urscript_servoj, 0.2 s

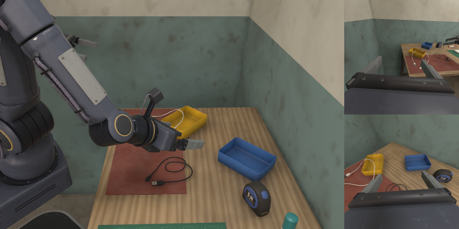R joints 76 -3 5 133 95 45 31, 327 -479 141, 86 -15 -49, -13 -99 6, 110. L joints -6 16 -9 131 104 51 22, 446 53 207, 54 -82 -19, -84 -54 -5, 110. Torso joints 466. Camera -142 -826 577, 65 53 -54, 63 -77 1
servoj([1.3245, -0.0481, 0.0938, 2.3160, 1.6519, 0.7900, 0.5402]) # right
rq_move(0) # right
servoj([-0.0981, 0.2828, -0.1657, 2.2826, 1.8100, 0.8919, 0.3924]) # left
rq_move(0) # left
set_torso([0.466])

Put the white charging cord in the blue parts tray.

servoj([1.1781, -0.0080, 0.2367, 2.2391, 1.6761, 0.4160, 0.7357]) # right
servoj([-0.0978, 0.2833, -0.1658, 2.2819, 1.8089, 0.8925, 0.3929]) # left
